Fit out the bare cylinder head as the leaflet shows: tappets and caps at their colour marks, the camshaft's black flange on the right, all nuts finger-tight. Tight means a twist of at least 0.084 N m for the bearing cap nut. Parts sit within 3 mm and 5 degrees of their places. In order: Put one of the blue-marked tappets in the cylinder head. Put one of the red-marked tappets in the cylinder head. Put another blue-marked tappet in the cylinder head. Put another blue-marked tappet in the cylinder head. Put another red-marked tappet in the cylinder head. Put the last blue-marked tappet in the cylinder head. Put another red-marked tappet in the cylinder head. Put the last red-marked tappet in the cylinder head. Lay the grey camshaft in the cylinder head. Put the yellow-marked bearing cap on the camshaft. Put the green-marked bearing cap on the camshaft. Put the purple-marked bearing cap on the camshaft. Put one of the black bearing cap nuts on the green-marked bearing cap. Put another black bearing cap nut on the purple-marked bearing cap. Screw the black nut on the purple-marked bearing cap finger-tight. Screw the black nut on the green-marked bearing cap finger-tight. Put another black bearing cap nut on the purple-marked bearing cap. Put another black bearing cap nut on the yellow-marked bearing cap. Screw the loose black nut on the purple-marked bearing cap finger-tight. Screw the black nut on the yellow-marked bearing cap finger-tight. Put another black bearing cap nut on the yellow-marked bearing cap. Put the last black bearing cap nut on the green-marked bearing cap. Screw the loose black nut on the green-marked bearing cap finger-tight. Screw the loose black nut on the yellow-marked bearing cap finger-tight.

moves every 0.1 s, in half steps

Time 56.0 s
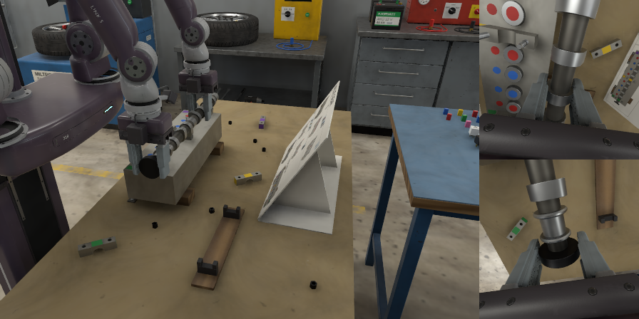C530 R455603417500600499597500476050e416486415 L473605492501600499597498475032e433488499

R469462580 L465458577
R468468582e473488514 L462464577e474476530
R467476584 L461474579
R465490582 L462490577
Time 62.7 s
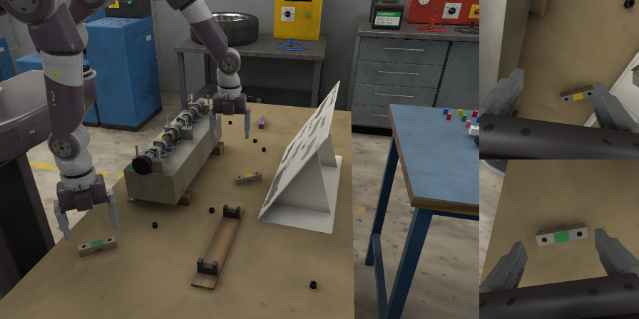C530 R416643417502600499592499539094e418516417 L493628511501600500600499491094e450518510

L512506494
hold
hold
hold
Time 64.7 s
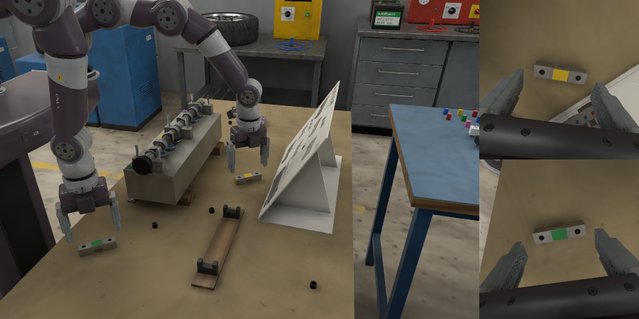C530 R417644416501600500593499538094e418516416 L506644490500600501593500537094e458537498

hold
L498498499
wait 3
R497520500 L499518502500498500500
R499542502 L500540503498498499500
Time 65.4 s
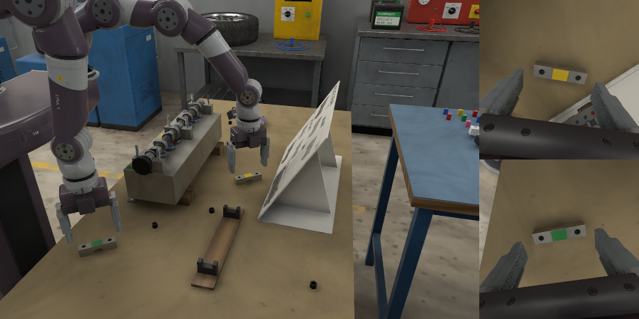C530 R417645416501600500593499538094e419518416 L506645490500600500593500538094e458538497

R500550500500498500500 L499550504
R500542500 L500544503
R497524500 L497524500
R497506500500500497500
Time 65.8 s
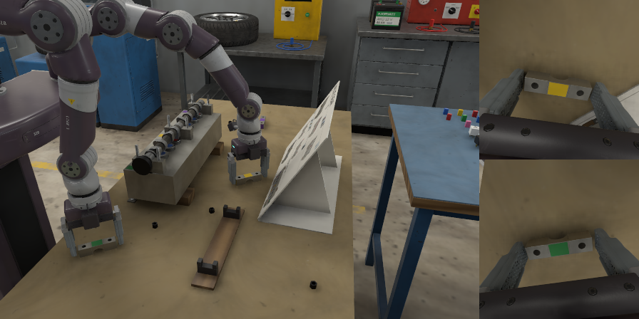C530 R418654416500600500592500539094e423527416 L507655491500600500593500538094e460546498

hold
L497498500
R498500499500500500460 L500500500500500500460
R500500500500500500460 L500500500500500500460
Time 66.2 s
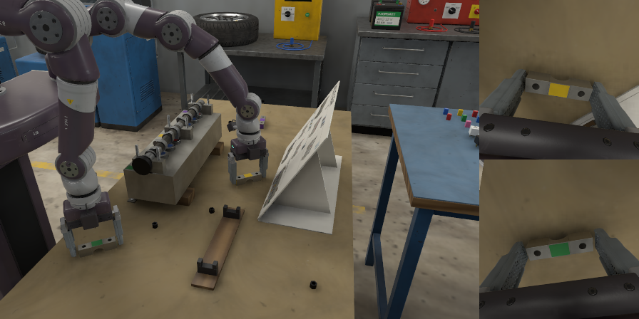C530 R417654416501600500592499539094e423527416 L507654491500600500593500538089e460546498

R500498500500500500460 L498498499501500498490
R497498500500500500490 L497498500501500498490
R499494502500502500490 L496492499500500500490
R502468507500506500490 L486464499500506500500
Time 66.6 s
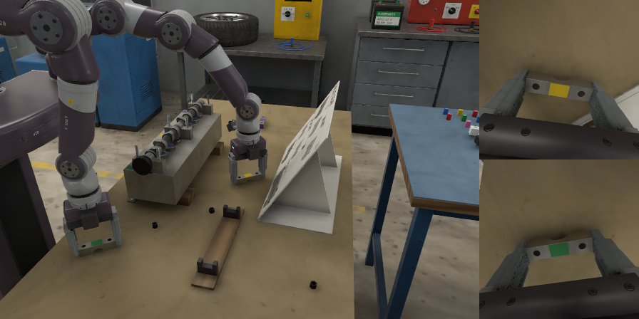C530 R417654416501600500592499538084e422527416 L507654491500600500593499538084e459545498

R510440513500512500500 L475434496500512500500
R517424526500516500500 L455414492500518500500
R524420537500520500500 L439412490499520502500
R530420542500522500500e477426533 L433414491500522503500e478448498
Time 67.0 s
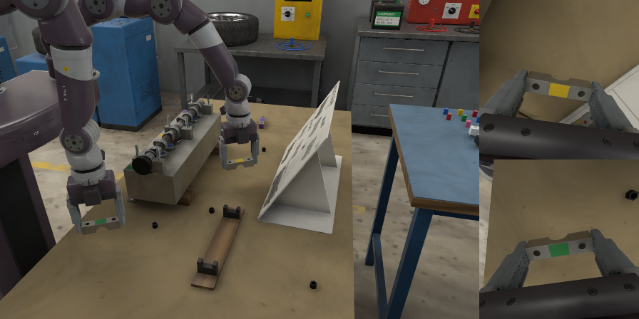C530 R421639421502600499596499527084e417512421 L498639489502600500596499527084e454527497

R532420543502524501500 L433416491500522503500
R535422543502524501500e457436522 L432416489500522500500
R535422543500522500500 L432414489502522501500
R530418542500522500500 L432412489500524503500
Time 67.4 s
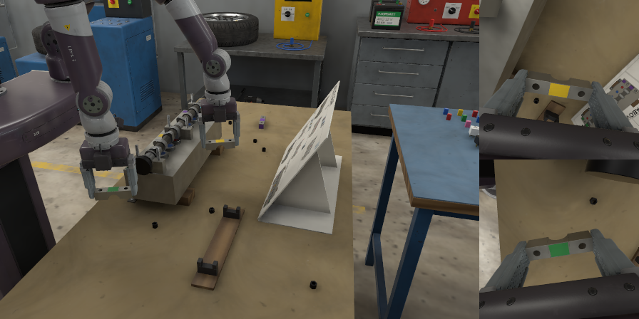C530 R429623430501600500599499510084e409498427 L485621487501600500599499511084e441509497

R529418544500524500500 L433414491500524503500
R532420546500524500500 L431420504500522503500
R534424550500522500500 L427428518500522503500
R531438560502522501500e482484506 L425446540500524503500e446436523
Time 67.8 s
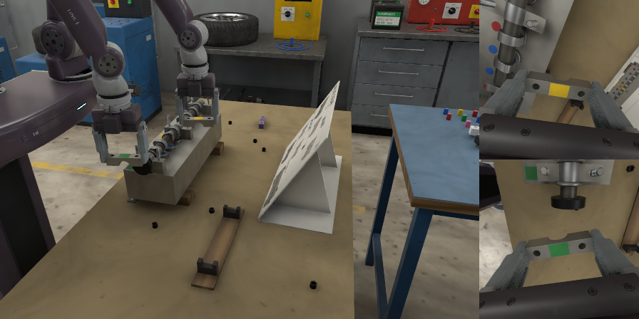C530 R436606440501600500600499493084e400489429 L470604488501600500600499494084e425494499

R532452572503524500500 L426466561500522503500
R529474579501522498500 L430486575500522503500
R523496577500520500500 L439502577502520501500
R514514550501512498500 L461516553503514500500
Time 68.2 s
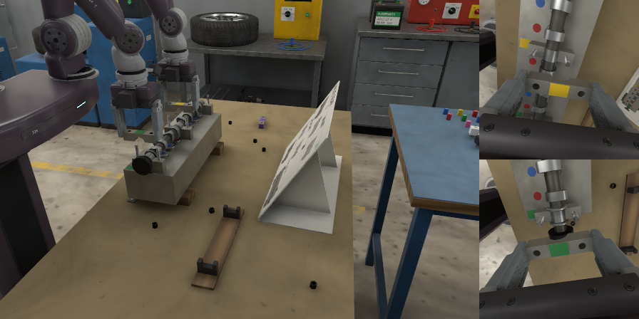C530 R442600456500600500597499477084e400490436 L456601503501600499598499478084e416486506

R507526521503506500500 L480526525
R500520503 L492518507503502502500
L497504500502502501500
hold
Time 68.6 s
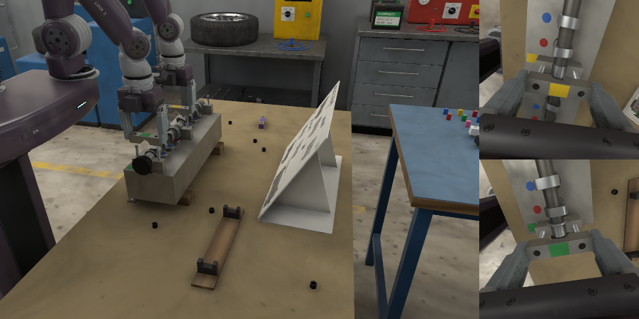C530 R443604459500600501597500474084e403493438 L454605506500600501597501475084e418487507

hold
hold
hold
R498504499498498499500 L498504499
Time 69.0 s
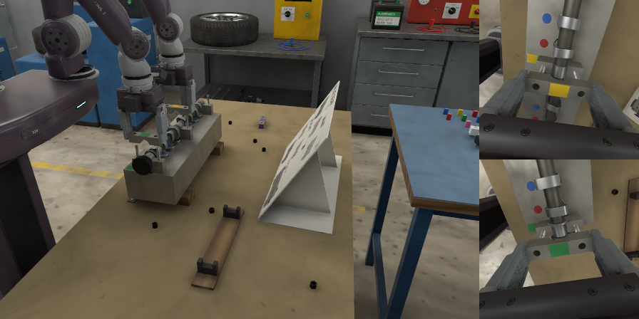C530 R443604459501600501597500474084e403493438 L454604507500600500597500475084e418487507

R498510499 L498510499498498499500
R497520500500498500500 L498518499
R497526500 L497524500
R498528499 L498528499
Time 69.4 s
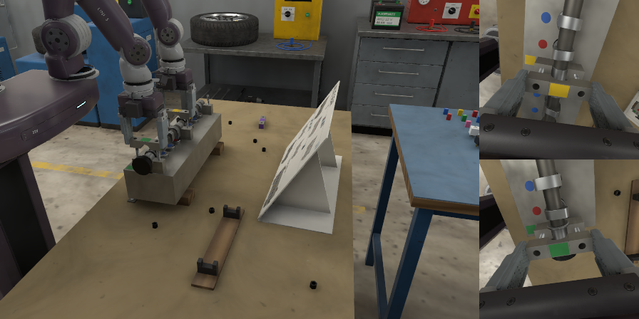C530 R443608459501600500597499476084e405495439 L454609507500600500597500475084e421490508

R498528499 L498530499
R498530499 L498528499
R497528500 L496526499
R497516500 L496514499
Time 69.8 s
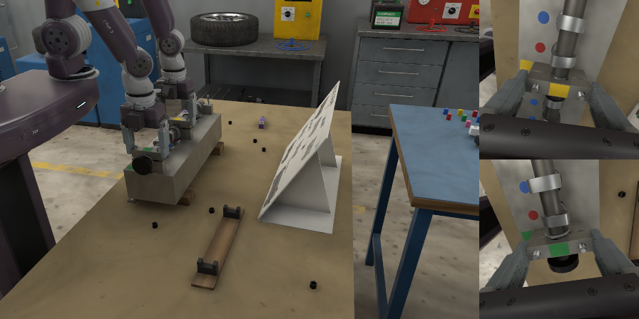C530 R443615459500600500597500476084e408499441 L454615507500600500597500475084e426494508

L498504499
hold
hold
R498500499500500500510 L497500500500500500510
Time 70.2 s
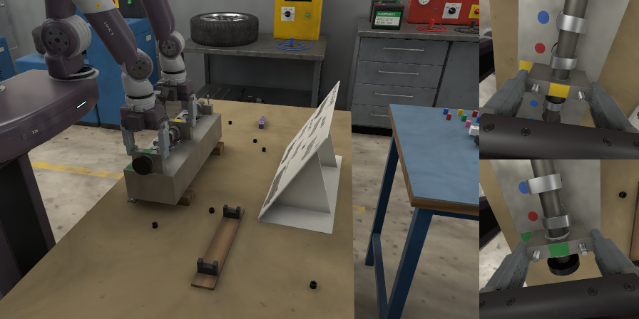C530 R443615459501600500597499476084e408500441 L454616507500600500597500475084e426494508

hold
hold
hold
R496494499 L497490498
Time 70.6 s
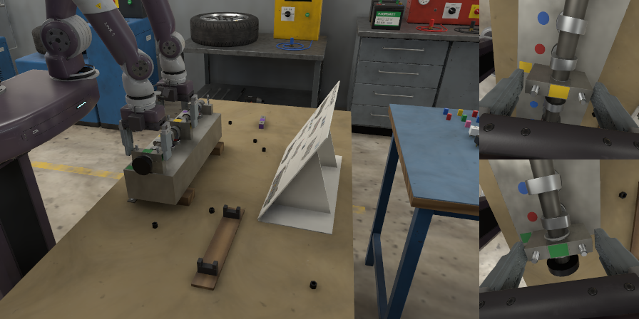C530 R443616459501600500597499476094e408500441 L454616507500600500597500475094e426494508

R496474499 L497460498
R497454498 L499426502500498500500
R496444489500494500500 L499408517500486500500
R497446478500486500500 L503412538500472500500
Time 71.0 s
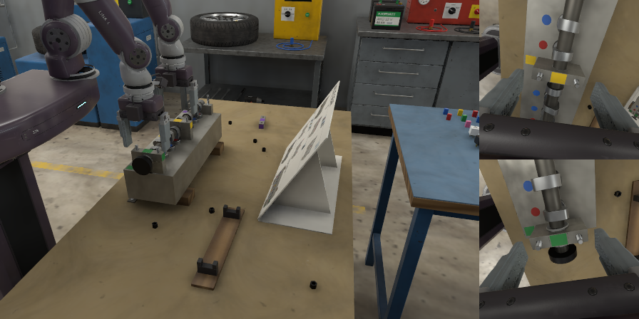C530 R443608458501600500597499478094e404495439 L454603508501600500598499479094e417486509

R506468457500472500500 L508442567500464500500
R519494441500460500500 L514472592502462501500
R530516437499456502500 L516494605502462501500
R537526440499456502500 L514506608502460501500
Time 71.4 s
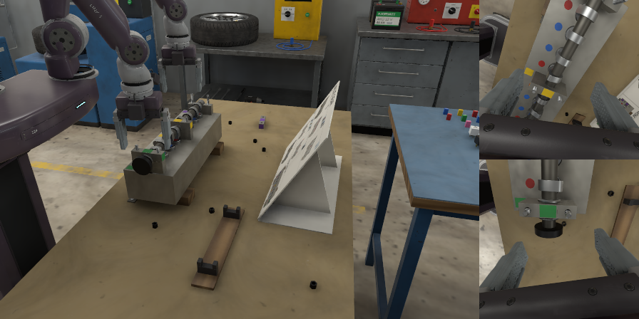C530 R446605447501600501600499503094e405493432 L457595526501600499600499506094e414484516

R541530445498454499500 L512510607502460501500
R543532450498454499500 L512508607503462502500
R543534450498454499500 L511508608504462501500
R544536451498454499500 L511510608503460500500
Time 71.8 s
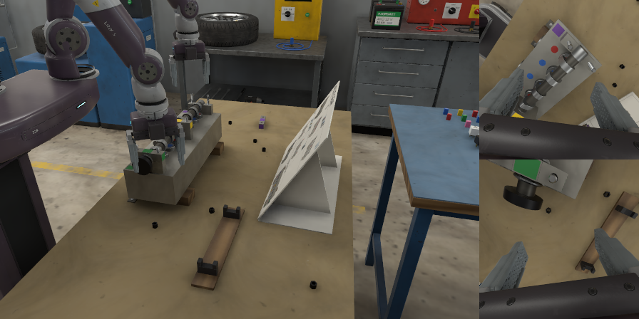C530 R455612436501600500593499537094e414499427 L461598549500600499594501534094e419489528

R544536451500454500500 L511514606503460500500
R544534451501456498500 L512520604503462500500
R544534451500456497500 L512534601503462500500
R544532451498454499500 L509548594503460500500
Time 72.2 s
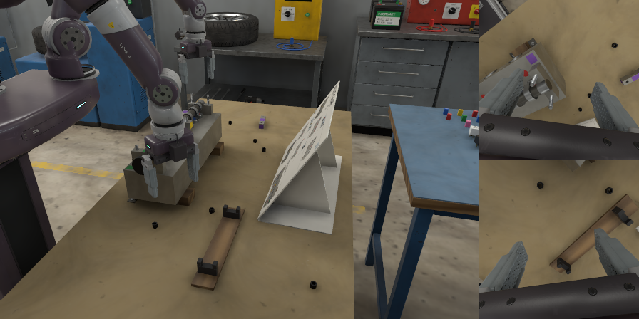C530 R464619427500600501579499562094e422507422 L464601568500600499582501557094e425497541

R545532449498454499500 L509560589503460500500
R545532449500454497500 L508566583503460500500
R545532449500454497500 L506572579503460500500
R545530449498454499500 L507574575504462498500
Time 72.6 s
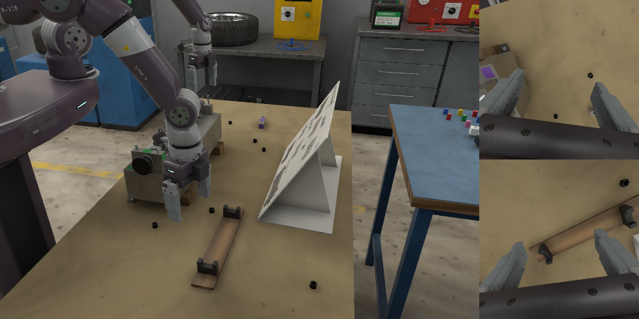C530 R475626415501600500549499587094e429516416 L467617589499600499560501580094e430512554

R545532449500454500500 L507578572504462498500
R544534451501456498500 L507580572503460500500
R536534457500460497500 L506580566503462500500
R530532465498464499500 L504574559504466498500
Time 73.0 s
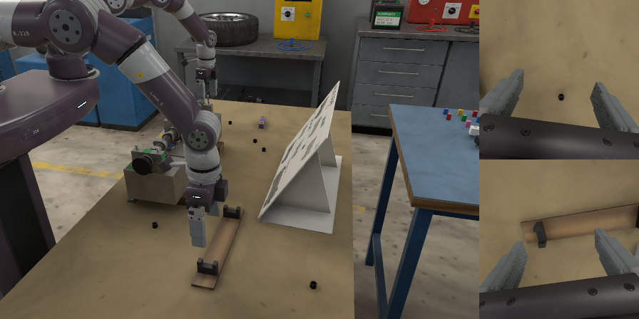C530 R484633406500600500519499598094e434527410 L469634604499600499535501594094e433532564

R523528475498472499500 L502558545502472497500
R514524483500480497500 L502538530501480498500
R505514491 L500518513
L499504504
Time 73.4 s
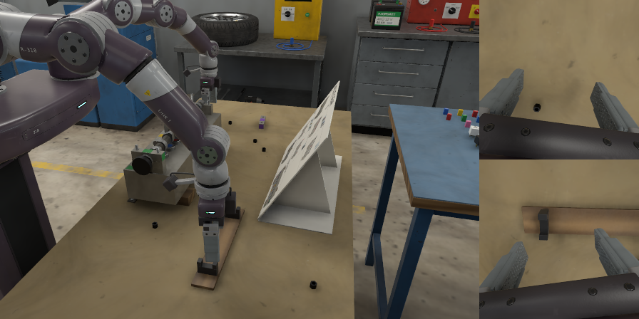C530 R488638402501600500503500600094e436534408 L470643611499600500521501598094e433545568

R497498498500500500500
hold
hold
hold
L497498498 B506500500
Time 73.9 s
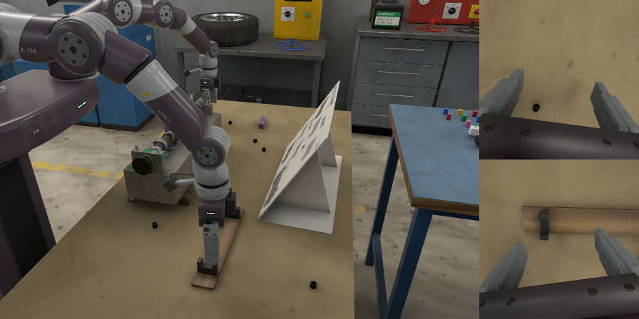C530 R488638402501600500503500600094e436534408 L470643611500600500521500598094e433545568

B518500500
R501502498 B531500500
L507500498502500501500 B541499500
B550499500
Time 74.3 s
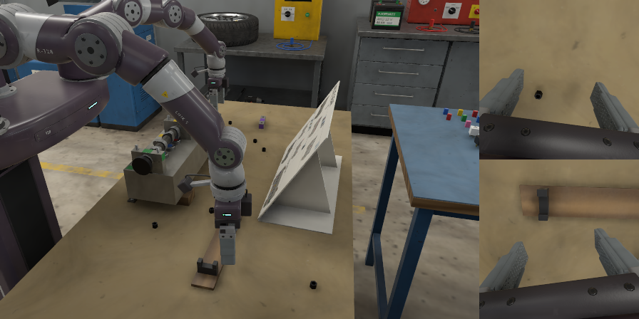C530 R499638399501600500503500600094e448534405 L481643609500600500521500598094e445545565

B555499500
B558500501
L497498498 B557500501
L496498499 B554499500
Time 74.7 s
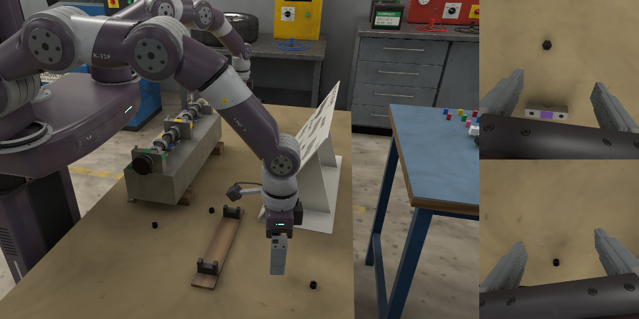C530 R523639393501600500503500600094e471534399 L505643603499600501521499598094e468545560

B547499500
B538500500
B526500500
B514500500
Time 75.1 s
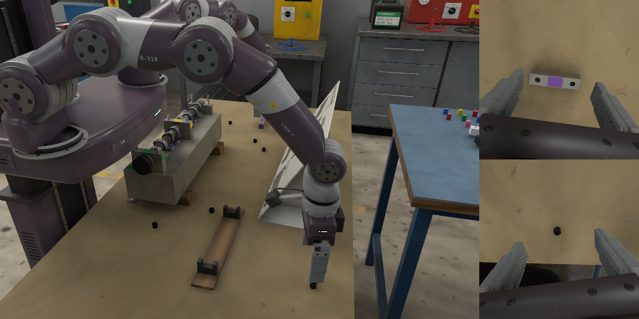C530 R538639389500600500503500600094e487534395 L520643598499600501521499598094e484544556

hold
hold
hold
hold
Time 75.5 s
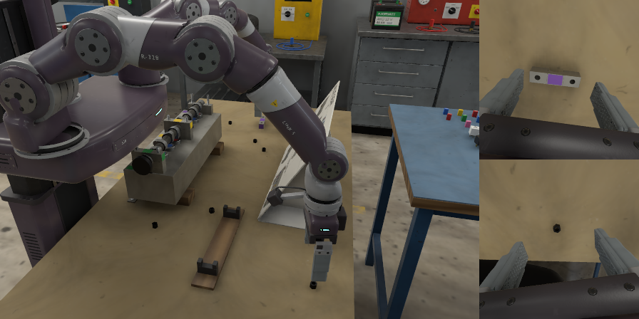C530 R539638389501600500503500600094e488534395 L521643599500600501521499598094e485544555

hold
hold
hold
hold
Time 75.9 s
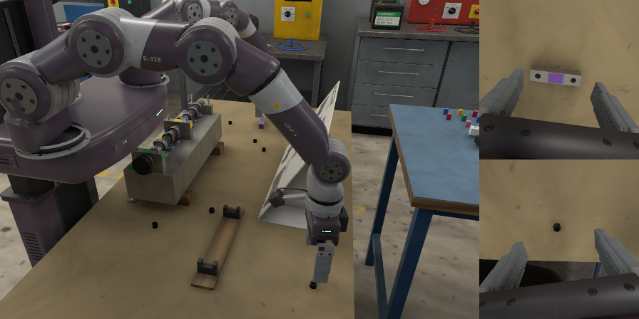C530 R540639389501600500503500600094e488534395 L522643598499600501521499598094e485545555

hold
R498502499500500500460 L500496497
R502514494500500500460 L511484493
R503528490500502500460 L519476492500502500500
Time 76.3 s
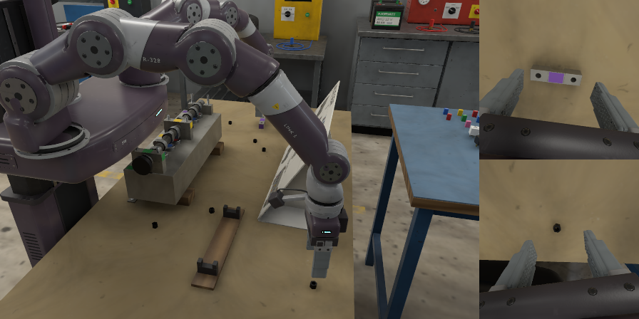C530 R540640389501600500503500600054e488536395 L523642598500600501521499598094e485544555

R502532491500502500476 L513492493
R501528496 L504514495
R498514499 L498514499
hold
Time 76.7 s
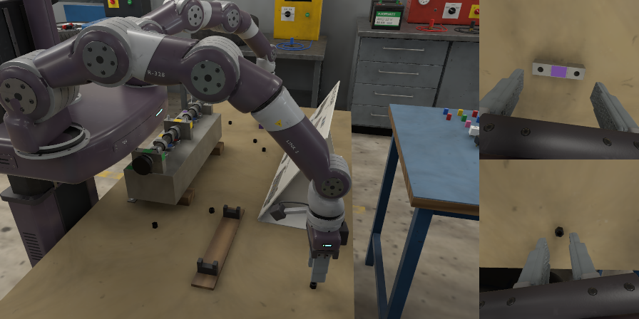C530 R541646388500600500504500600030e489541394 L525643597499600500522500598094e487546554

hold
L497498498
hold
hold
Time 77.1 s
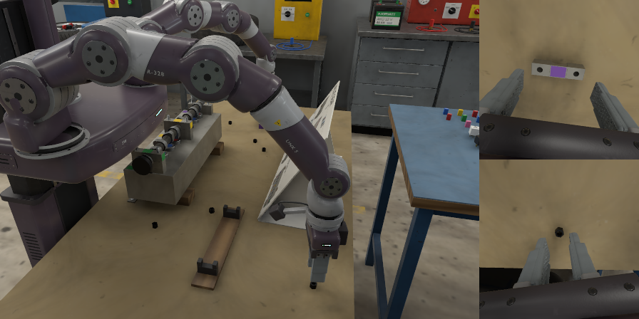C530 R541646388500600500504500600030e489541394 L525643597499600501522500598094e487546554

R498518499501492498500 L492520497500494500500
R496538499501486498500 L487542494498490499500
R496546499500490497500 L487552494500492497500
R497540500498496499500 L492546497501496498500
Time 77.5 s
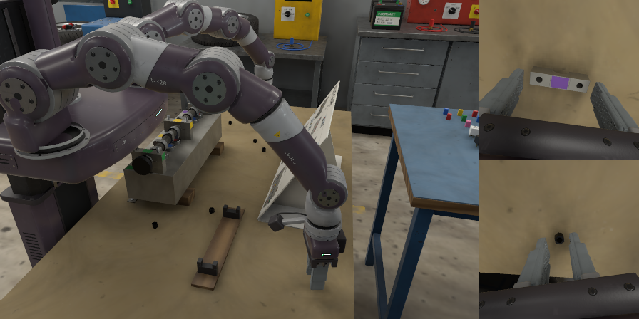C530 R540652388501600500497500600030e490546394 L523651597500600500517500599094e486551555

R497524500500498500500 L497528498
hold
R497498498
hold
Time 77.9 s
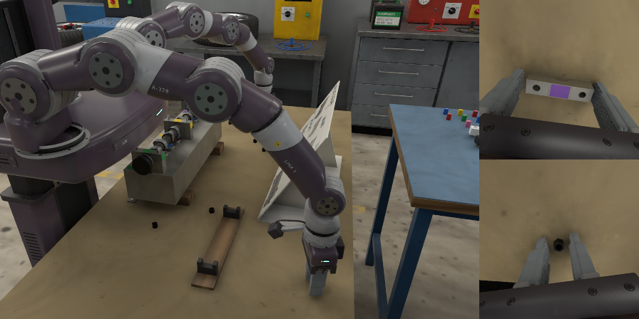C530 R540656388501600500496500600030e490549394 L523655597500600500516500599094e486555555

hold
hold
R498498499500500500470 L498496499500500500460
L497496498500500500460
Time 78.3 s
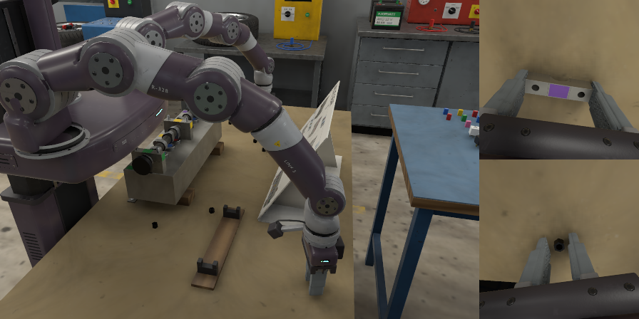C530 R540655388501600500496500600014e490549394 L523655597500600500516500599083e486555555

L497498498500500500460
L497498500500500500490
R498490499 L491480495500492500490
R498476499 L478450483500478500490
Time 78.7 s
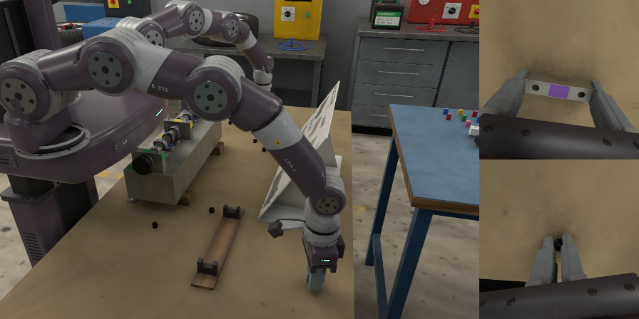C530 R541654388501600500496500600012e490549394 L522653596500600500512500599084e486553555

R498466499 L462426470501466498500
R497466498 L444420455500456500500
R497470498 L433424447497450500500
R496474499 L430428447496450502500
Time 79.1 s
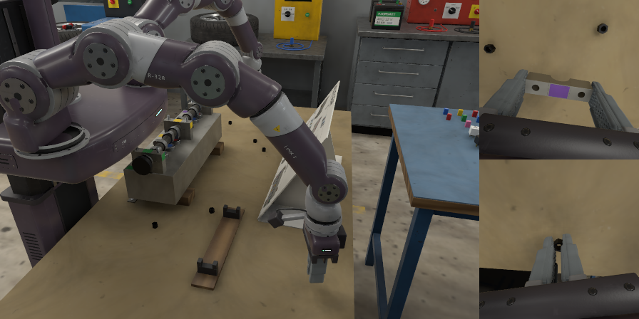C530 R540648388501600500496500600012e490543394 L512639588501600501484499599084e481529552

R497478500 L430430447498448503500
L430430447499448502500
L431430445499450502500
L431428445497448500500
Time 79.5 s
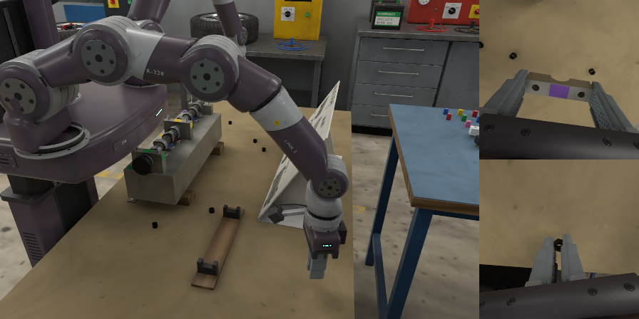C530 R540646388501600500496500600012e489541394 L496622576501600501444499583084e472510544

L433426447497448500500
R498498499 L433426449499448502500
R498498499500502500500 L431428448498448503500
L428432446499448502500
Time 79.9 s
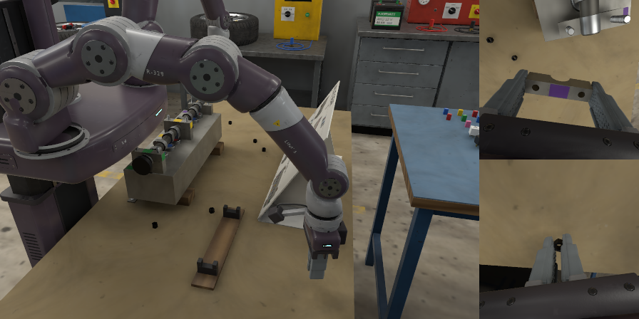C530 R540646388501600500497500600012e489541394 L482607566500600501417500556084e461494533

L424444445499450502500
L421460442499452502500
L435486453499460502500
L460514473499476502500
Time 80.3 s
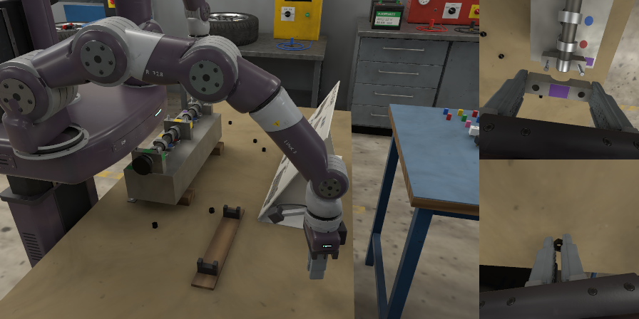C530 R540646387501600500497500600012e489541394 L468602556500600501404500528084e450485522

R500498500 L482524491499490502500
L494514498
hold
hold
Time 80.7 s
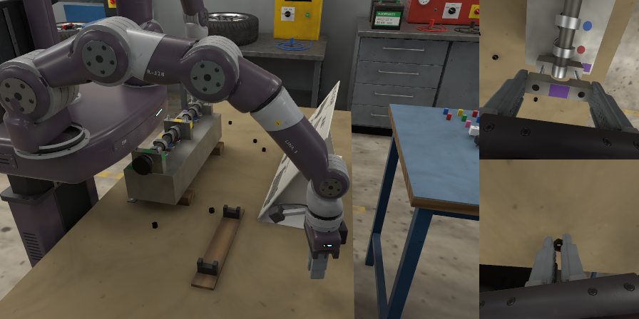C530 R540646388501600500497500600012e489541394 L467605555499600501403499526084e450487524

hold
hold
L497502500498500499500
L496510499
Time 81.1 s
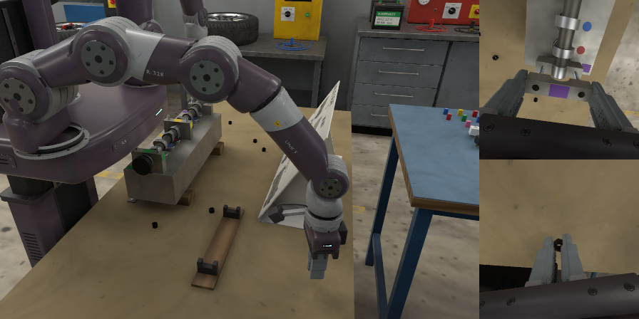C530 R540646388501600500497500600012e489541394 L466605555500600500403500526084e450487524

L496518499
L497526500
L498528499
L497528498
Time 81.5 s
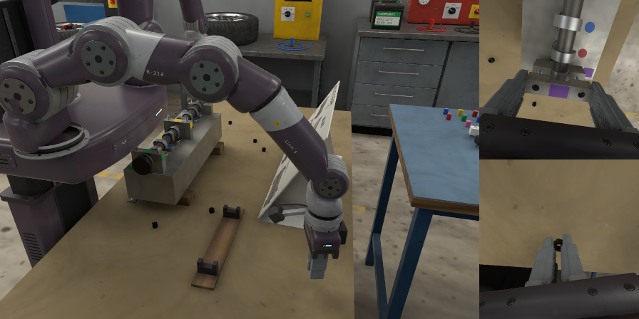C530 R540646388501600500497500600012e489541394 L466610555500600500403500526084e452490528

L497528498
L497526500
L498516499
hold
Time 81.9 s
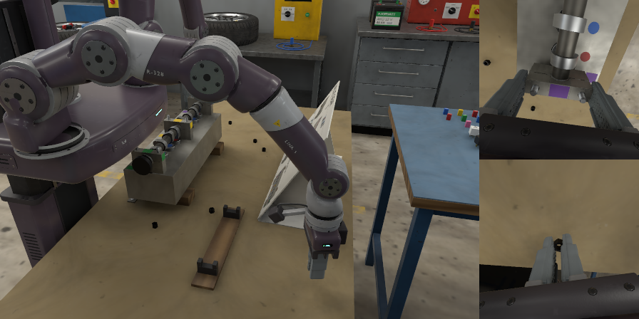C530 R540646388501600500497500600012e489541394 L466616555500600500403500526084e454494532

L497498498
hold
hold
hold
L498498499500498500510
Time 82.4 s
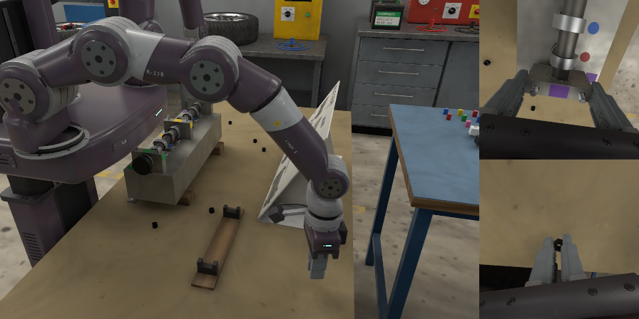C530 R540646388501600500497500600012e489541394 L466616555500600500403500526084e454494532

hold
hold
hold
L497478500
L497444500
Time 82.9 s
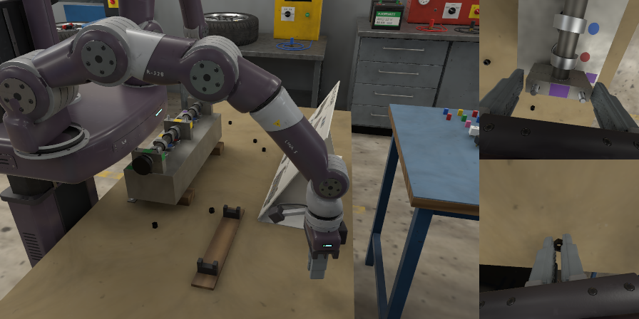C530 R540646388501600500497500600012e489541394 L466615555500600500403500525094e453493531

L513424493
L544426484
L573448479
L593472476
